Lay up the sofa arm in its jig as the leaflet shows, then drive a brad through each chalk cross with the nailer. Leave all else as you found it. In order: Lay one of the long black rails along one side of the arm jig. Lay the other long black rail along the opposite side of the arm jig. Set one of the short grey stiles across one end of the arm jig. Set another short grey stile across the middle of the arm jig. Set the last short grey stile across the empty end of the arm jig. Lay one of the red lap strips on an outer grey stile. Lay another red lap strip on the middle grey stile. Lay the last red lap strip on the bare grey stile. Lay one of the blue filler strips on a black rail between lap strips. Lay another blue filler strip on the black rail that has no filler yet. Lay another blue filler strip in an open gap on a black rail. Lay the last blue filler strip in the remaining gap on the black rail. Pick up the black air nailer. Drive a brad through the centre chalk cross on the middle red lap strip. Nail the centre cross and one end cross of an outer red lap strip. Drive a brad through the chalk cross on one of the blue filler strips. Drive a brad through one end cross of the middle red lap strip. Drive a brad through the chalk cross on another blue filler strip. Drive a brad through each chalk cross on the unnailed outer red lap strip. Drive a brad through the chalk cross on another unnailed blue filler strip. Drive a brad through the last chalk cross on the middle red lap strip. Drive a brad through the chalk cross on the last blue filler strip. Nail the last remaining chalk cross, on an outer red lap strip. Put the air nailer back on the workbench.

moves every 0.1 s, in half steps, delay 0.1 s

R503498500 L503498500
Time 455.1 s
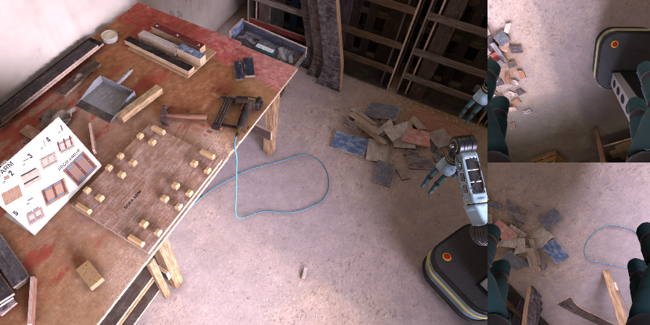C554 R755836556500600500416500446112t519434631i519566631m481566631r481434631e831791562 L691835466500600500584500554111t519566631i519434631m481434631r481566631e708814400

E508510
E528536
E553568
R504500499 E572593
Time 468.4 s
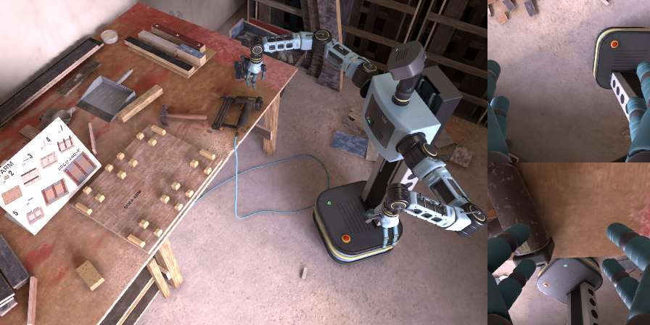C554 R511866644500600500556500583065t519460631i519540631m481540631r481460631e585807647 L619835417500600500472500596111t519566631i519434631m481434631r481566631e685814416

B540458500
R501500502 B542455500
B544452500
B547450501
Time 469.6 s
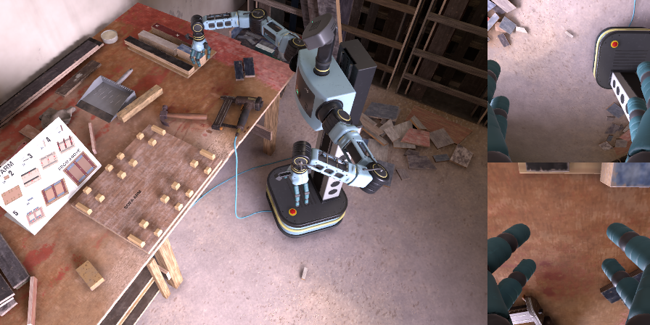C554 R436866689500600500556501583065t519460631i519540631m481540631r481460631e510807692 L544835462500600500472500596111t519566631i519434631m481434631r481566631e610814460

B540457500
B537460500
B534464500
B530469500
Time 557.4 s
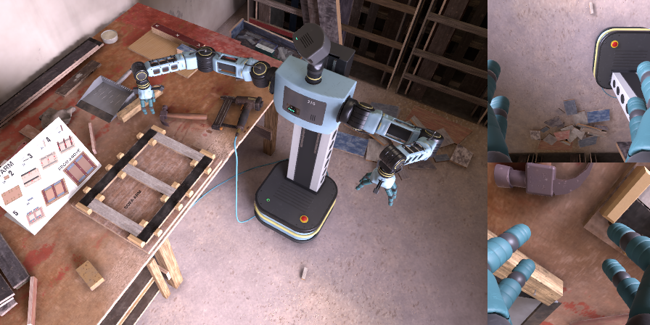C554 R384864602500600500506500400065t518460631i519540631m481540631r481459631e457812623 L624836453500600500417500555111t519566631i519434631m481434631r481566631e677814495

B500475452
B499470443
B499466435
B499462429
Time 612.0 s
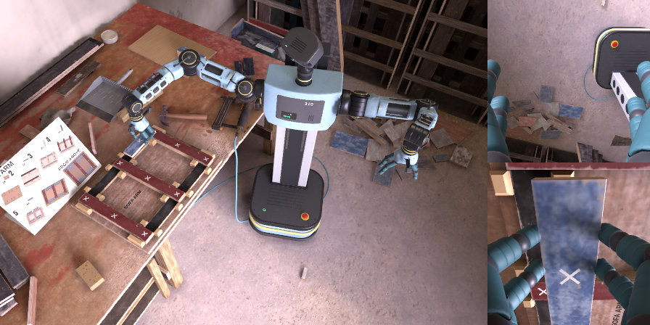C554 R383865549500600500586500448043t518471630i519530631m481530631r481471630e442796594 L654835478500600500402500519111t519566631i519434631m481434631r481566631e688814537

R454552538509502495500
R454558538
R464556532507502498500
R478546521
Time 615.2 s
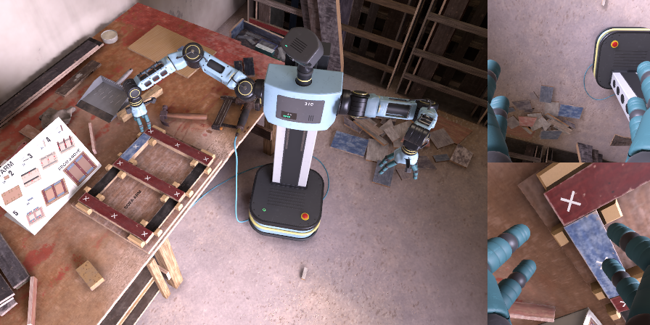C554 R380865574499600500538500407065t518459631i519540631m481540631r481460631e449790604 L654835478500600500402500519111t519566631i519434631m481434631r481566631e688814537

R531498582501578498500
R526498570501566498500
R520500552501548498500
R514500534500530500500
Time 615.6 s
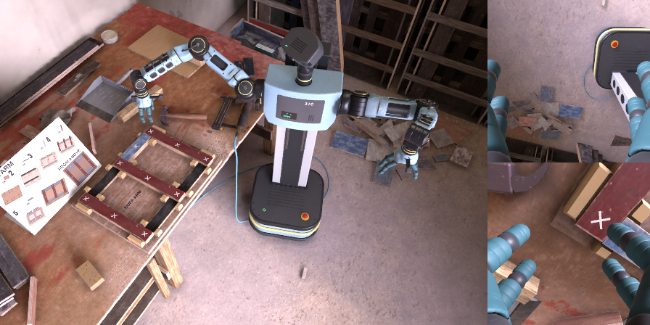C554 R385865586500600500499500400065t518459631i519540631m481540631r481460631e454786609 L654835478500600500402500519111t519566631i519434631m481434631r481566631e688814537

R506500518500516500500
hold
hold
hold
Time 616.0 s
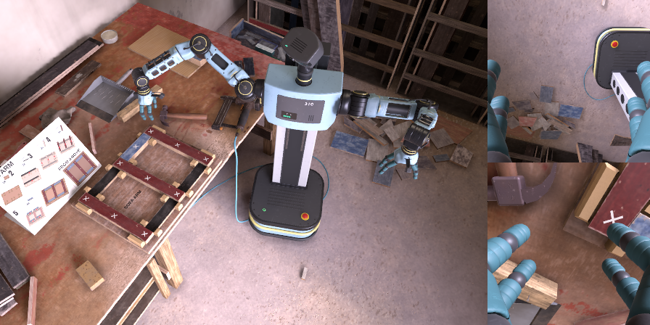C554 R386865588500600500492500400065t518459631i519540631m481540631r481460631e455786610 L654835478500600500402500519111t519566631i519434631m481434631r481566631e688814537

B499500499
B496499492
R502498501 B489497480
B481495465
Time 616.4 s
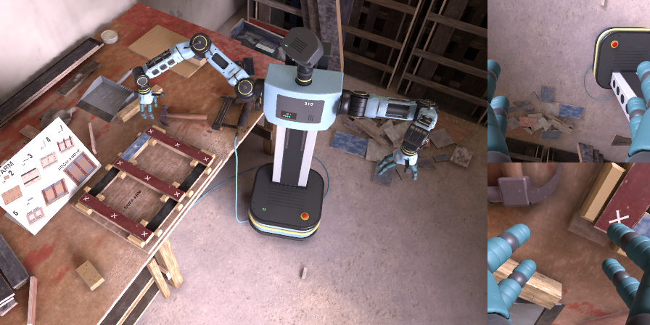C554 R386865594500600501490501401065t518459631i519540631m481540631r481460631e456786615 L651836477500600501402500522111t519566631i519434631m481434631r481566631e687814536

B474493452
B468492441
B464492434
B462492429
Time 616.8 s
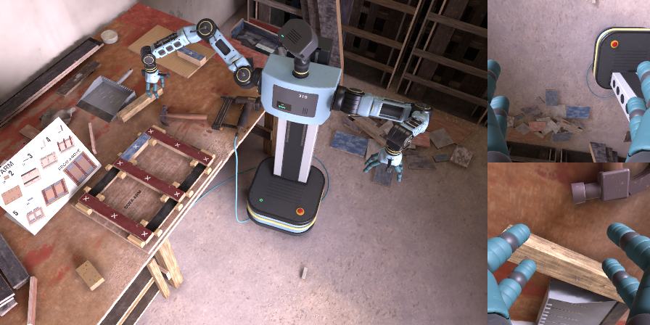C554 R392865639500600500473500404065t518459631i519540631m481540631r481460631e464786646 L633835478500600500407500538111t519566631i519434631m481434631r481566631e678814530

B461491427
B461491428
B464492433
B469493441
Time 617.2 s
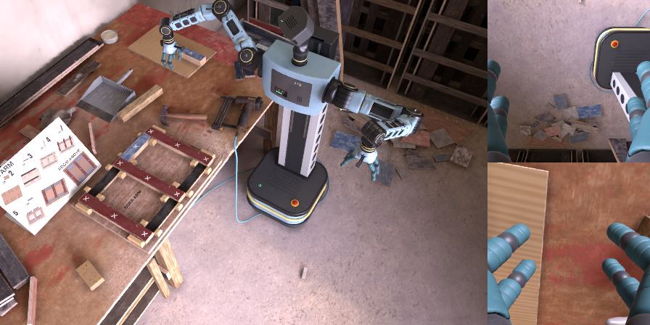C554 R410865691500600500453500412065t518459631i519540631m481540631r481460631e482786683 L611835483500600500418500557111t519566631i519434631m481434631r481566631e666814523

B474494452
B481495465
B489497479
hold
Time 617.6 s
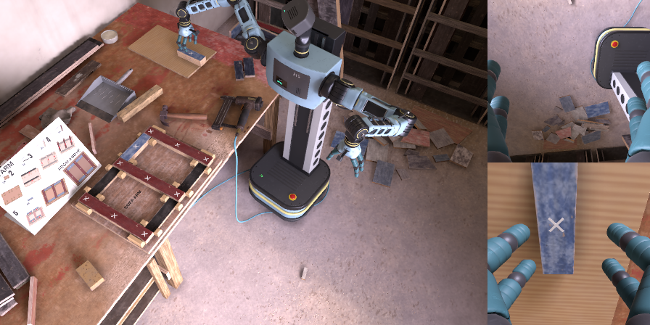C554 R424865717499600500443500418065t518459631i519540631m481540631r481460631e495786700 L601835488500600500424500566111t519566631i519434631m481434631r481566631e660814521

hold
hold
hold
hold
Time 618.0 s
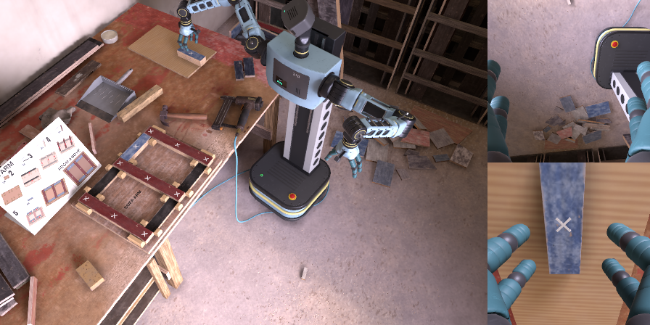C554 R424865716500600500443500418065t518459631i519540631m481540631r481460631e494786700 L600835487500600500425500566111t519566631i519434631m481434631r481566631e660814521

R503508505
R503520505
R505542507
R507562509
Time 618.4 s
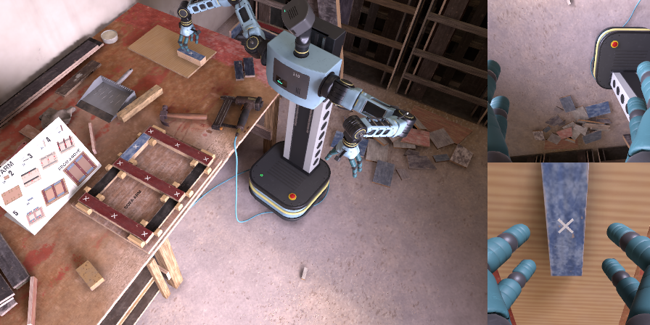C554 R424868717500600500443500418065t518459631i519540631m481540631r481460631e494787701 L601835487500600500425500566111t519566631i519434631m481434631r481566631e660814521

R505572509500502500500
R503570507
R502558502
R502542500
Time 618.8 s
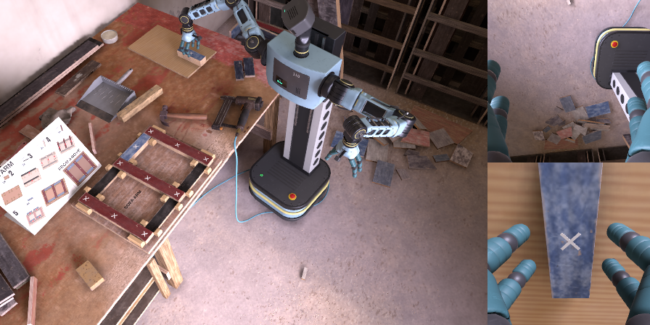C554 R424879718500600500443500418065t518459631i519540631m481540631r481460631e491791701 L601835487500600500425500566111t519566631i519434631m481434631r481566631e660814521

hold
R502510500
hold
Rt500506500i500494500m500494500r500506501
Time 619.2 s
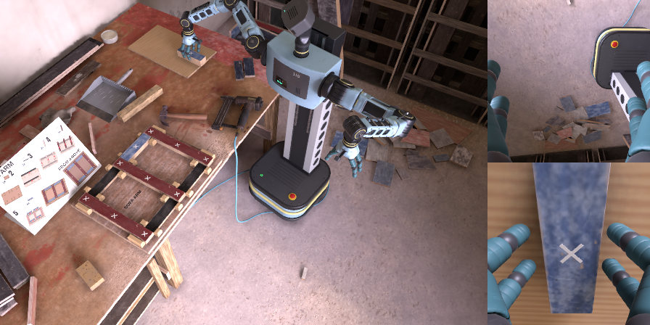C554 R425882719500600500443500418065t518459631i519540631m481540631r481460631e491792701 L601835487500600500425500566111t519566631i519434631m481434631r481566631e660814521

Rt500512500i500488500m500488500r500513501
Rt500512500i500488500m500488500
Ri500492500m500492500r500507500
Rt500510497i500484496m500484496r500516496
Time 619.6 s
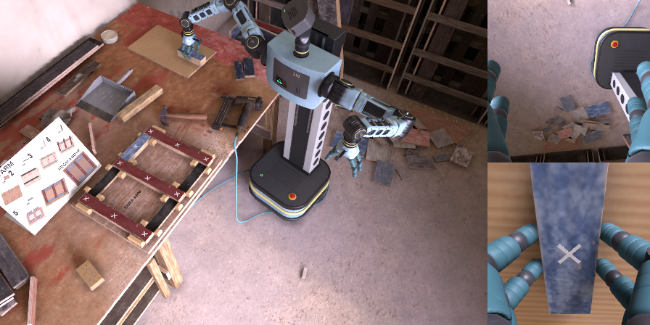C554 R425882719500600500443500418047t518469632i519532631m481532632r481469632e491792701 L601835487500600500425500566111t519566631i519434631m481434631r481566631e660814521

Rt500523492i500464486m500464486r500536486
Rt500535484i500449471m500449471r500550471
Ri500449470m500449470r500550470
hold
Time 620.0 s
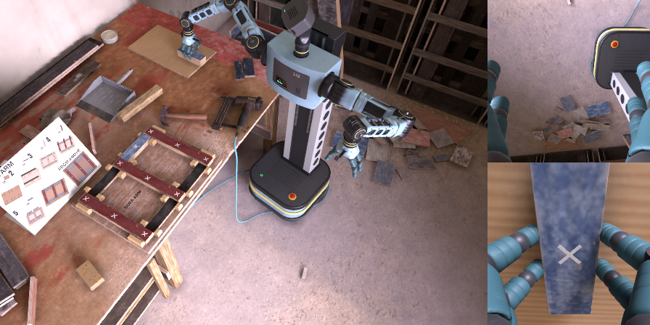C554 R424882718500600500443500418043t518472630i519530631m481530631r481471631e491793701 L601835487500600500425500566111t519566631i519434631m481434631r481566631e660814521

hold
hold
hold
R500500498
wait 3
R502486500
R502470500
R502442500
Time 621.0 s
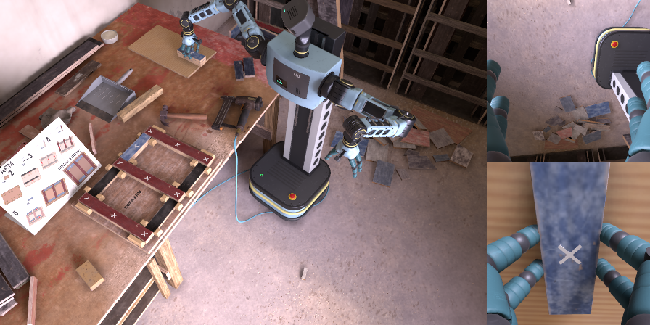C554 R424881718500600500443500418043t518472630i519530631m481530631r481471631e491792701 L600835487500600500425500566111t519566631i519434631m481434631r481566631e660814521

R500418498500498500500
R499414484500492500500
R493424467500482500500
R484448433500464500500
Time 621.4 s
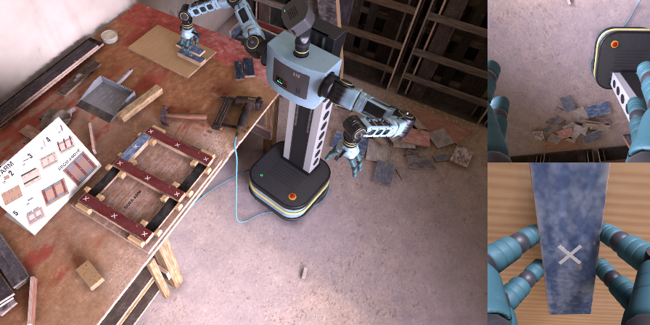C554 R424868716500600501446500416043t518472630i519530631m481530631r481471631e494787701 L601835487500600500425500566111t519566631i519434631m481434631r481566631e660814521

R477472403498450500500
R472490380498438500500
R468498369500430500500e470498487
R467498365500428500500
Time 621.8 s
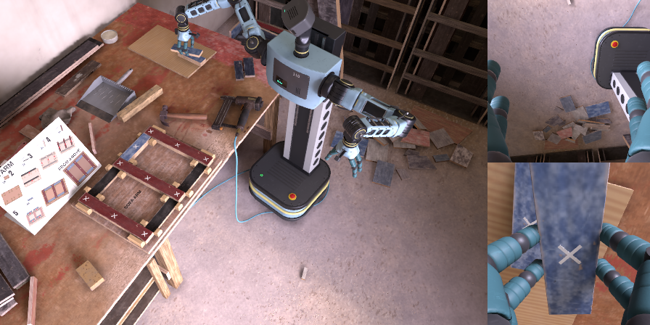C554 R420865699500600500475500403043t518472630i519530631m481530631r481471631e492786700 L601835487500600500425500566111t519566631i519434631m481434631r481566631e660814521

R467498363500428500500
R469498362498428500500
R469500364498428500500
R470500370498430500500
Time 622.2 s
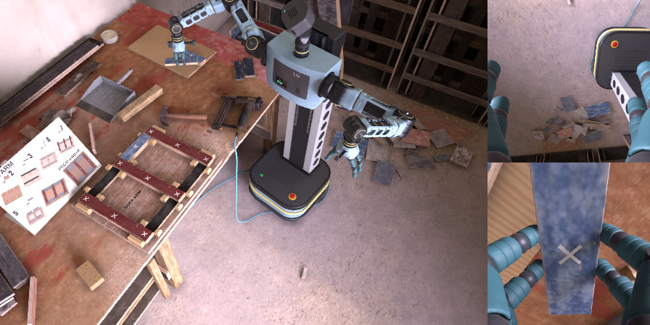C554 R414865677500600501516501401043t518472630i519530631m481530631r481471631e484788697 L600835487500600500425500566111t519566631i519434631m481434631r481566631e660814521

R474500385498438500500
R480498410498452502500
R486498437498466502500
R493498465
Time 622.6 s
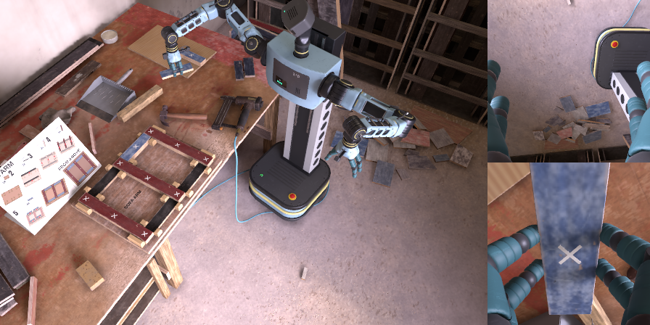C554 R410865660500600500545500410043t518472630i519530631m481530631r481471631e477793694 L600835487500600500425500566111t519566631i519434631m481434631r481566631e660814521

hold
hold
hold
hold
B502502503
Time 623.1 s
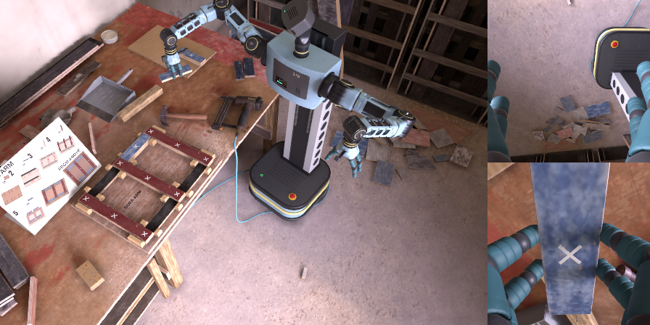C554 R409865658500600500548500412043t518472630i519530631m481530631r481471631e476794693 L600835487500600500425500566111t519566631i519434631m481434631r481566631e660814521

B508509513
B516518528
R503496492502498500500 B524527543
B531535554
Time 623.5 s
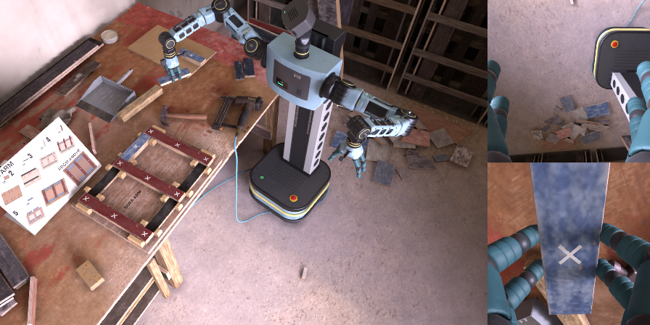C554 R408865643500600499553499415043t518472630i519530631m481530631r481471631e471793677 L608834483500600500421500561111t519566631i519434631m481434631r481566631e668814519

R502496492 B536542563
B539546569
B540548573
B540548572
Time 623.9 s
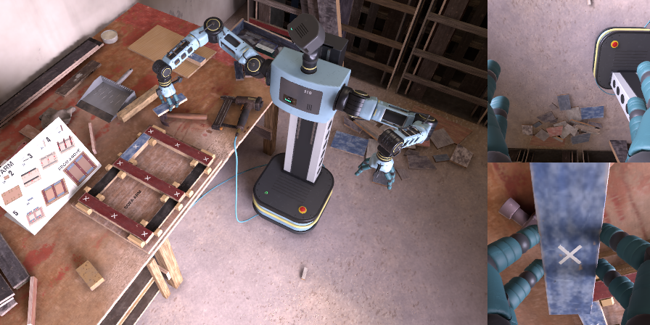C554 R410865585500600500569500427043t518472630i519530631m481530631r481471631e465794630 L638835467500600500411500545111t519566631i519434631m481434631r481566631e690814516

B538546569
B535541562
B529534553
B523526541
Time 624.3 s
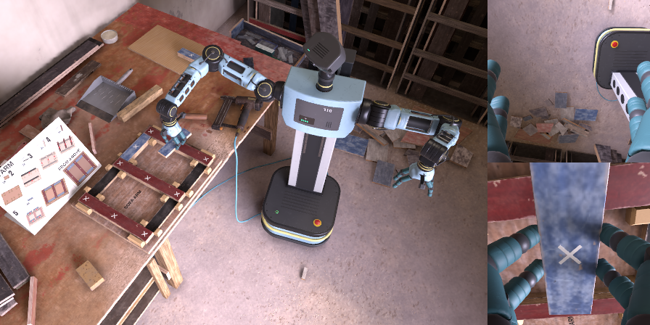C554 R425865529500600500582500443043t518472630i519530631m481530631r481471631e469793586 L671836459500600500403500526111t519566631i519434631m481434631r481566631e711814517

B516518527
B507508513
hold
hold
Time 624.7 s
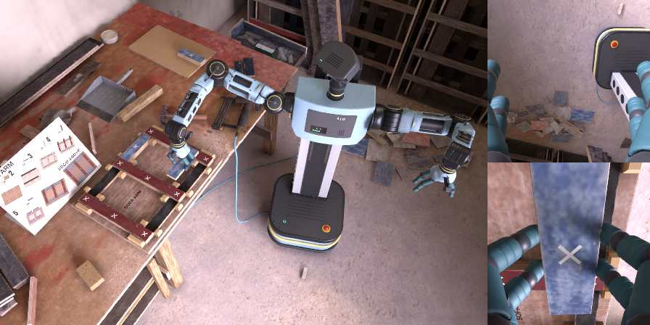C554 R432865511500600500586501449043t518472630i519530631m481530631r481471631e471793575 L683836458500600500402500519111t519566631i519434631m481434631r481566631e717814518

hold
hold
hold
Rt501533486i500449469m500449469r500549471
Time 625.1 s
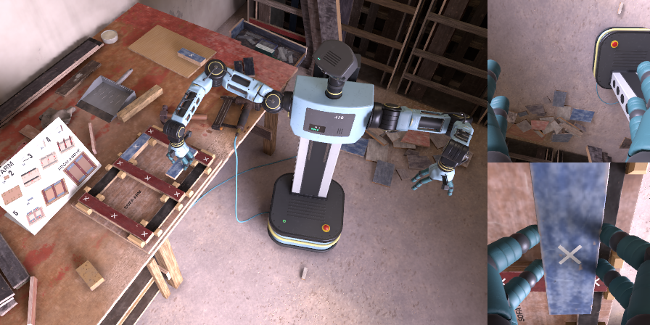C554 R431865512500600500586500448043t518472630i519530631m481530631r481471631e471794575 L682835459500600500402500519111t519566631i519434631m481434631r481566631e716814518

hold
hold
R508508499501500498500
R519520492504500498500
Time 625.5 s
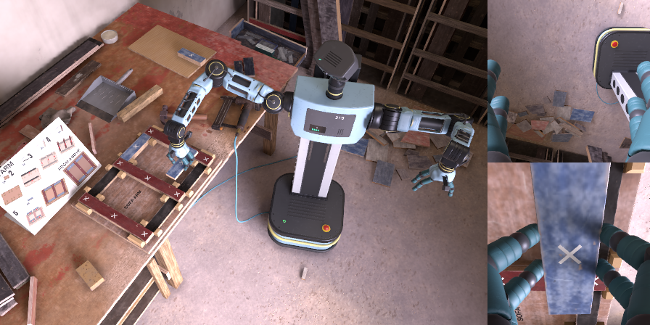C554 R431865512500600500586500448043t519472630i519530631m481530631r481471631e471794575 L682835459500600500402500519111t519566631i519434631m481434631r481566631e716814518

R535542485505500497500
R546558478508502496500
R543562481507502495500
R535558485507500495500
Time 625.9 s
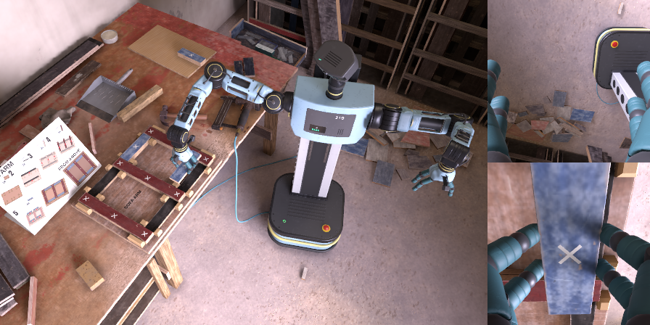C554 R437872509502600503585500448043t519472630i519530631m481530631r481471631e469796572 L682835458500600500402500519111t519566631i519434631m481434631r481566631e717814518

R522548492
R511538496
R502524494
R496514492
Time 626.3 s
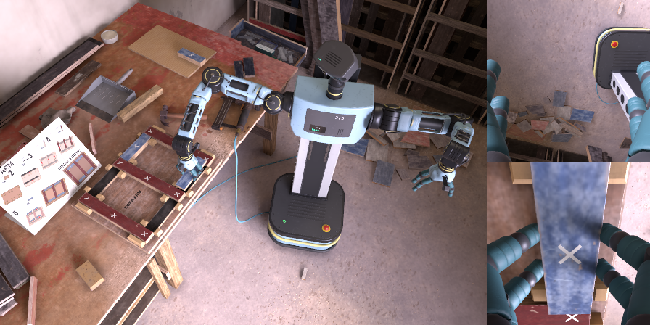C554 R440880507504600506586500448043t519472630i519530631m481530631r481471631e468799569 L682835458500600500402500519111t519566631i519434631m481434631r481566631e716814518

R498512493496502502500
R500512497493500505500
R502516501491500505500
R502516504491500505500t500525491i500458480m500458480r500540481
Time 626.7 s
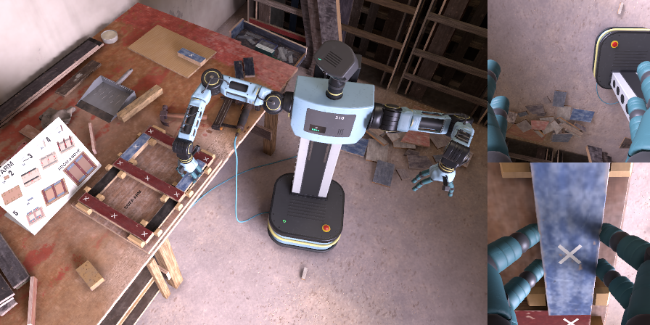C554 R440882506502600504585500448043t519472630i519530631m481530631r481471631e468799569 L682835458500600500402500519111t519566631i519434631m481434631r481566631e717814518

R502514507493500505500t500509498i500484496m500484496r500515496
R502508507t500499500i500501500m500501500r500499500
Rt500497500i500503500m500503500r500497500
Rt500495500i500505500m500504500r500495500
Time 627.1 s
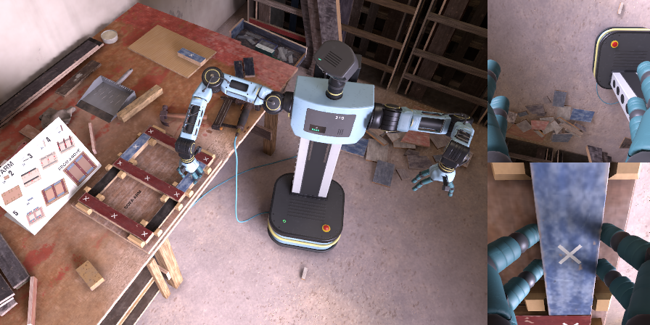C554 R440885506500600500586500448047t519470630i519533631m481532631r481469631e468798570 L682835458500600500402500519111t519566631i519434631m481434631r481566631e717814518

Rt500491500i500508500m500508500r500490500
R500500503t500492501r500492500
Rt500495501i500504500m500504500r500495500
Ri500501500
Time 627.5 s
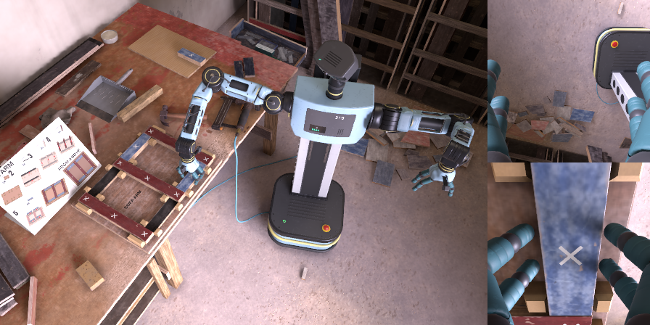C554 R440885507500600500585500448063t519461631i519540631m481539631r481461631e468798570 L682835458500600500402500519111t519566631i519434631m481434631r481566631e716814518

hold
hold
R502500504
hold
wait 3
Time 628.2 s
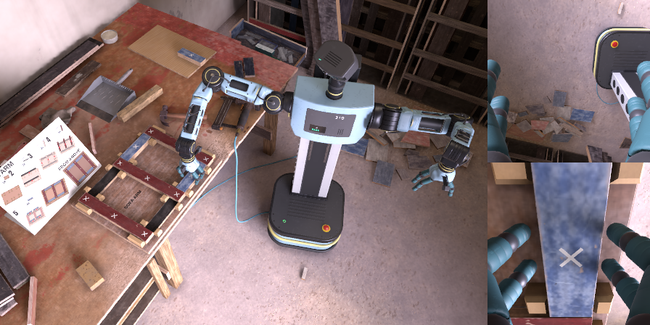C554 R440885507500600500585500448064t519460631i519540631m481540631r481461631e468797570 L682835458500600500402500519111t519566631i519434631m481434631r481566631e716814518

R500486500
R500470500
R500442503
R499418504498502499500t500499500i500501500m500501500r500499500
R494408508498506499500
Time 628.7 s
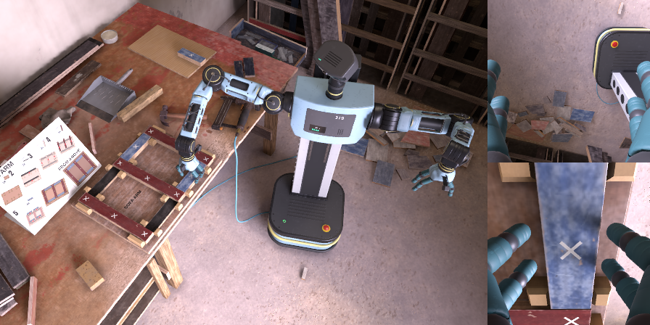C554 R440879507500600500585500448064t519460631i519540631m481540631r481461631e470795572 L682835458500600500402500519111t519566631i519434631m481434631r481566631e717814518

R482412516500514500500
R458436536500532500500
R435462555501552498500
R414482572500568500500
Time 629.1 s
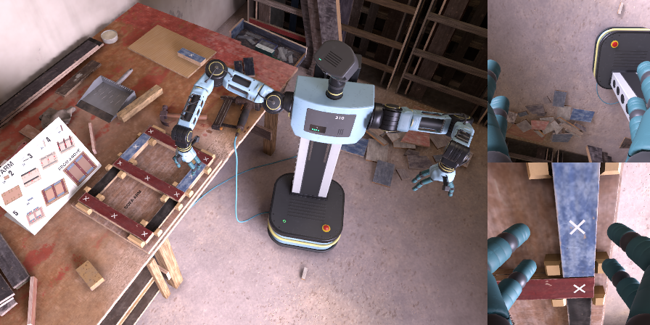C554 R436866510500600500579500439065t519459631i519540631m481540631r481460631e472792576 L682835458500600500402500519111t519566631i519434631m481434631r481566631e717814518

R404494582500576500500
R402498583500578500500
R409498578500572500500
R430498562502556501500
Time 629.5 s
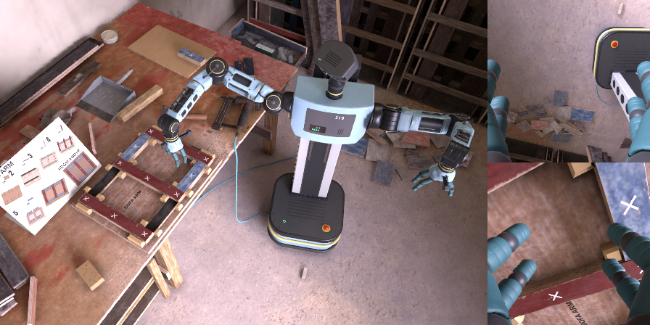C554 R421865523501600499548499412065t519459631i519541631m481540631r481460631e472792576 L682835459500600500402500519111t519566631i519434631m481434631r481566631e717814518

R452498544502540501500
R474500526
hold
hold
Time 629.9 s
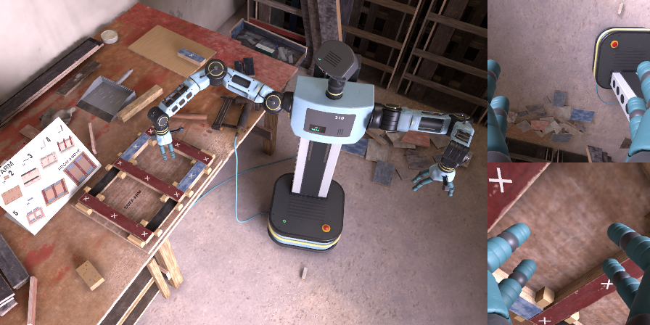C554 R413865530501600500527499404065t519459631i519541631m481540631r481460631e471793575 L682835459500600500402500519111t519566631i519434631m481434631r481566631e717814518

hold
hold
hold
B499498495
B498494485
